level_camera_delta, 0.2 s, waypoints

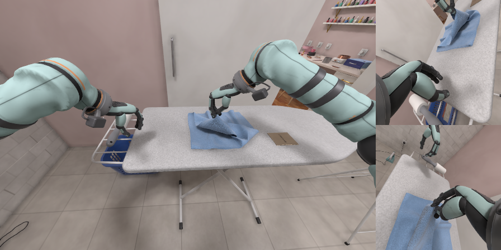R 102 244 350, 0 100 0, -89 0 46, 0, tips 12 44 99, 21 43 104, 4 30 100. L -167 268 292, 0 100 0, -52 0 -85, 28, tips 13 -19 104, 18 -59 105, 4 -59 105. Camera 1247, 1 64 77, 100 -2 0

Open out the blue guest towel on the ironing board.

R460517476500485501500t504510494i495490494m500500500 L500500500500500500501t500500500i500500500m500500500
